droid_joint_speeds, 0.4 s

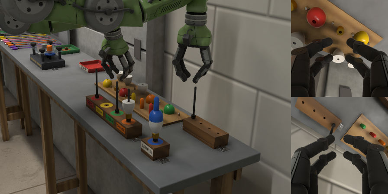R joints -3 21 45 39 132 132 8, 613 -166 153, -1 1 -100, -61 79 1, 15, tips 19 -16 147, 18 15 147, -18 15 146, -18 -15 146. L joints -4 -5 49 54 139 103 91, 575 200 61, 23 13 -97, -49 87 0, 25, tips 18 20 147, 18 -21 147, -18 -21 147, -18 20 146. Torso joints 843. Base. Camera -74 -1001 500, 50 79 -36, 85 -53 2

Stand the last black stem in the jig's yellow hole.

[0.06, 0.10, -0.10, -0.05, 0.06, -0.09, -0.01, 0.88, 0.000, 0.000, 0.000, 0.000, 0.000, 0.000, 0.000, 0.000, 0.000, 0.000, 0.000, 0.000, 0.00, 0.00, 0.00, 0.00, 0.00, 0.00, 0.00, 0.80, 0.000, 0.000, 0.000, 0.000, 0.000, 0.000, 0.000, 0.000, 0.000, 0.000, 0.000, 0.000, 0.000, 0.000, 0.000, 0.000]
